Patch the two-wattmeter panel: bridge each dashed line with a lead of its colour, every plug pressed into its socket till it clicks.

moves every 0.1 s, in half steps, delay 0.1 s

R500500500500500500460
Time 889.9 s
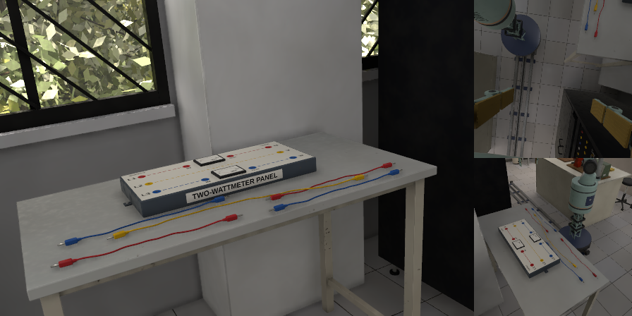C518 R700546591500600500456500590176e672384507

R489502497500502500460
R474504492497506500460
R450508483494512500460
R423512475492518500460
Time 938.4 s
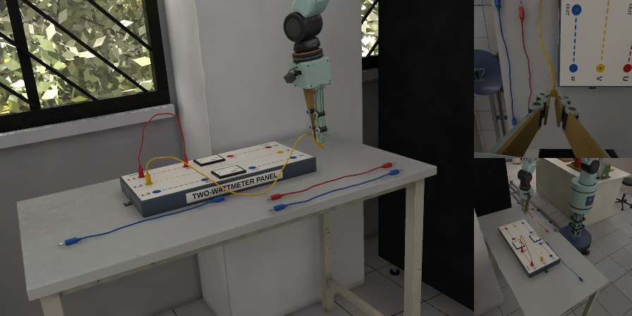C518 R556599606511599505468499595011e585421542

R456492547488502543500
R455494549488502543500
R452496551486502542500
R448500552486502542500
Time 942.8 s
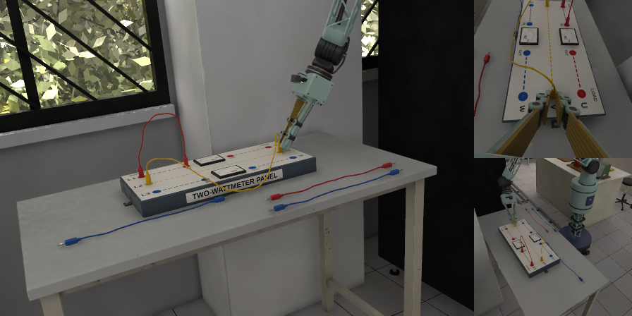C518 R531610631449585485472501596019e600450571

hold
R500502500
hold
hold
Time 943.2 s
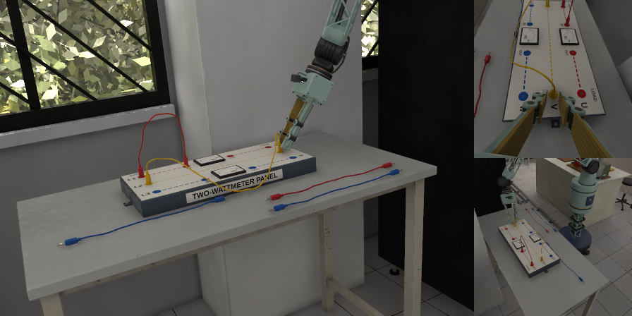C518 R531610631449585484472501596030e600450571

hold
R507488502
R518476502500500497500
R535458500503500492500
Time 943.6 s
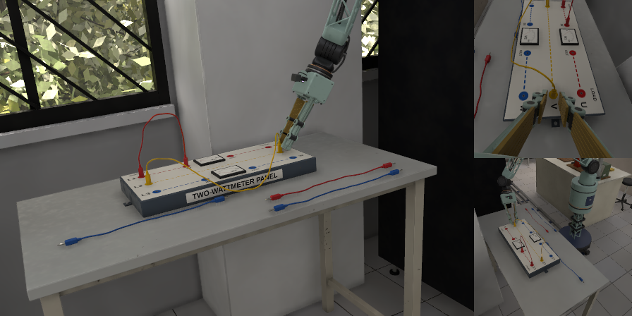C518 R532609632449585484472501596029e601450571

R548452494505498485500
R553458484508498474500
R552474474510498467500
R543490467512496462500
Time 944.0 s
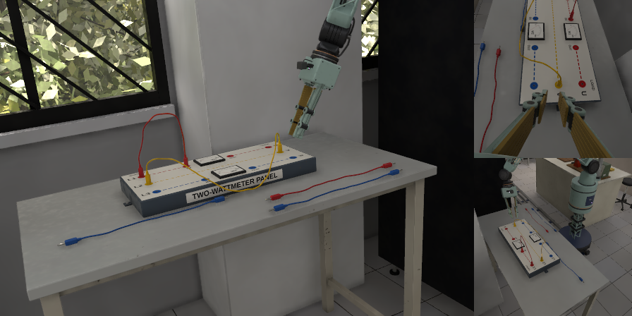C518 R543600630460591489472500596030e604439565

R540498467512496460500
R534504466514496458500
R533506465514496458500
R530506465514496458500
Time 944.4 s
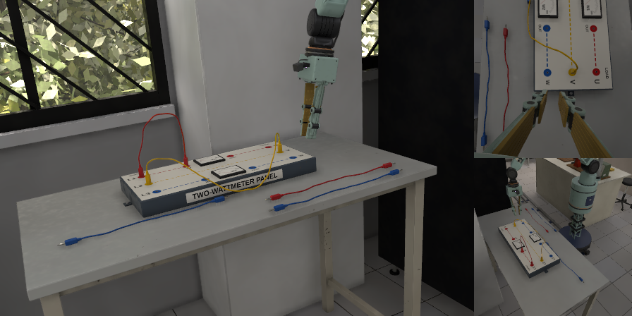C518 R551600622485599497470498595029e597429555

R529510466514496458500
R527512465514496458500
R527512465512498460500
R527512465512498460500
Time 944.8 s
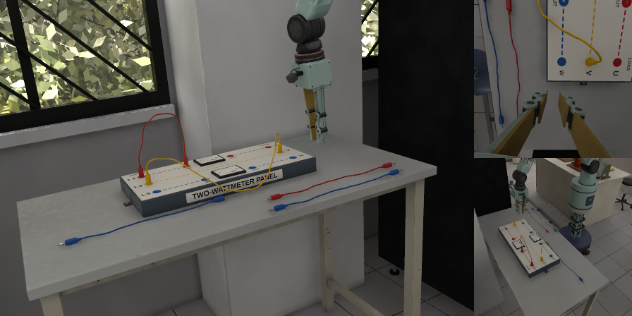C518 R558602615511599506467498594030e587426547

R527514465515498460500
R528514462515496460500
R526514463515496460500
R527516465514498458500
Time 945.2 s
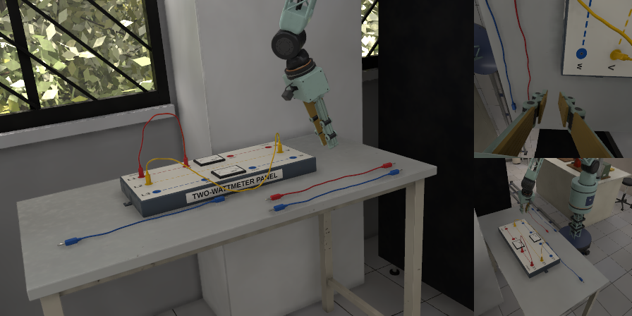C518 R564604607536592516464497593030e574428541

R527516465515498460500
R530516465515498460500
R535516464515498460500
R536518465512498460500
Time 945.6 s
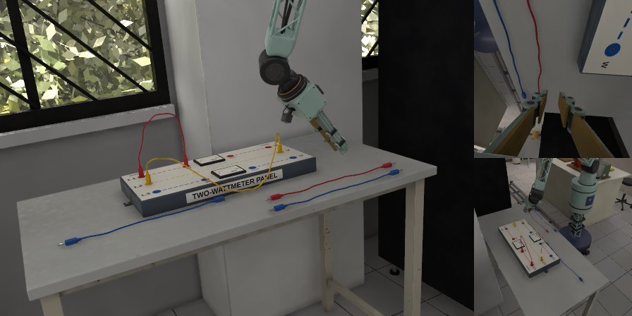C518 R570607600558577525463498593030e560437538

R537520467513496461500
R538524471513498464500
R538526477512498468500
R535526488507498478500
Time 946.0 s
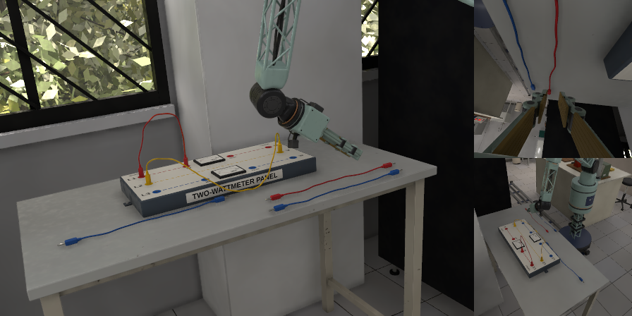C518 R578612593575558533460499592030e546450537

R524522494505500488500
R513514499
R503506500500500497500
R500500500
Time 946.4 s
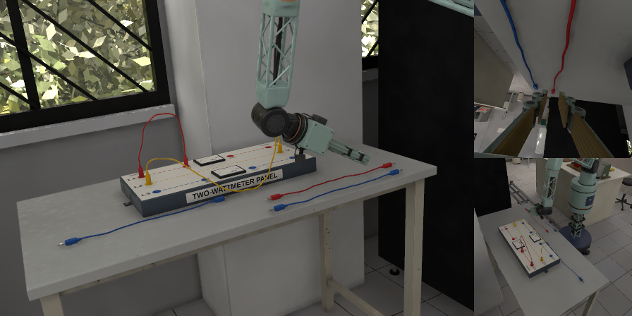C518 R583616593579551535460500592029e542460539

hold
R501500501
R510498505
R521498508499500501500
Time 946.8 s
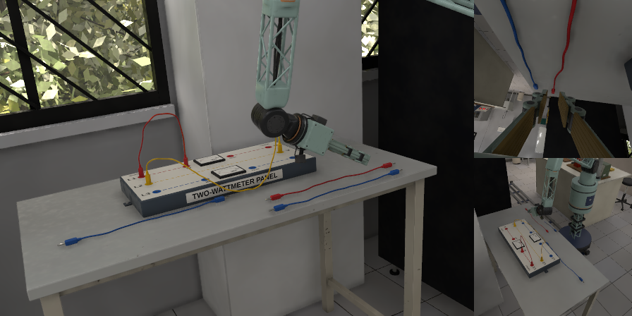C518 R583616593579550535460500592030e541461539

R539500516498498504500
R554502524
R566512529
R569520532499500501500
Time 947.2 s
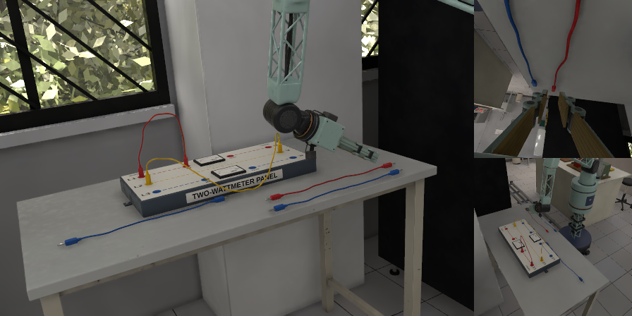C518 R590616596578552535459500591029e547458543

R562528527
R548532521
R528528513501498501500
R515520508
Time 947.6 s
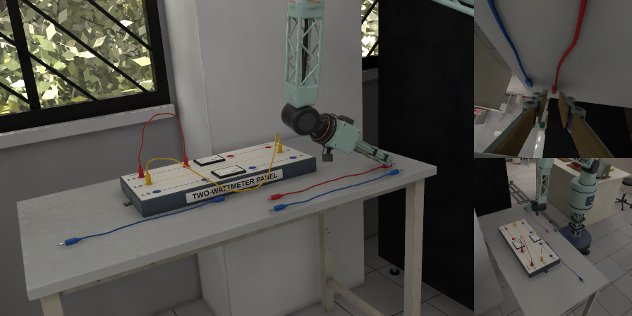C518 R604622602578553534459500591029e555462552

R505510503
R500506500
hold
R500500500500500500470
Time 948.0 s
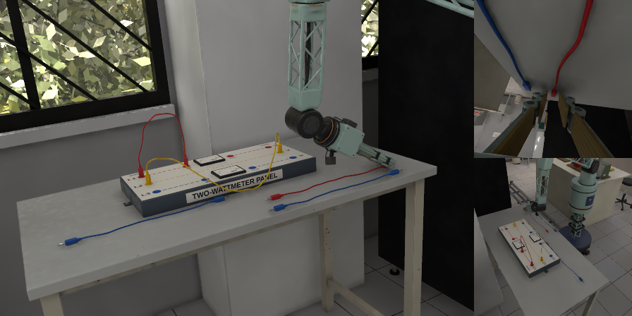C518 R605624603577553535459500591029e556464554

hold
hold
hold
hold
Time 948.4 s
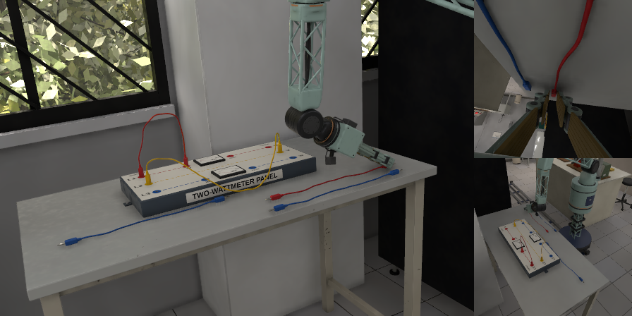C518 R606624603577553535459500591013e556464554

hold
hold
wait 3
R497486500499500501500
R493470504498500504500
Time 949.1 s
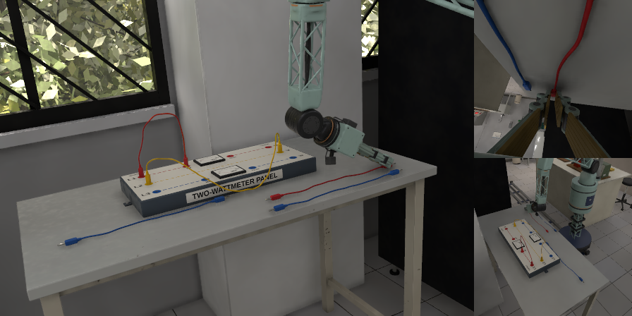C518 R606624603577553535459500591011e556464554

R477454513498504513500
R461446522497508521500
R446444530497512530500
R439450536497512535500
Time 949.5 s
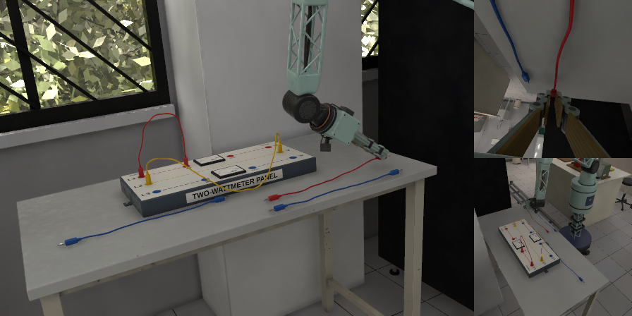C518 R601616605573559533461497592011e560452550

R434460538497512538500
R434466538495512539500
R434468538496512541500
R437472538496510541500
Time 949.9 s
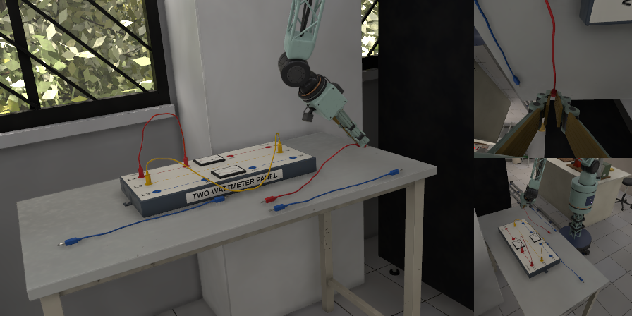C518 R587606612559577525471491595011e570438546

R436476536498510540500
R436476536498510540500
R436478536496512541500
R437480535496512541500
